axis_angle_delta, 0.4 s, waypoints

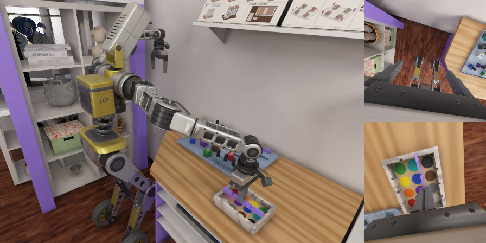R 113 -737 66, 0 -4 -100, -100 5 0, 3. L 391 101 334, 0 0 -100, 0 -100 0, 110. Base. Camera -453 -981 628, 64 64 -43, 72 -69 5

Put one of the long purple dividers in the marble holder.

right position: 0.0 0.1 -0.7; rotation: 0.99 -0.09 0.14 2.1; gripper: 0.0
base: 0.0 0.0 0.0
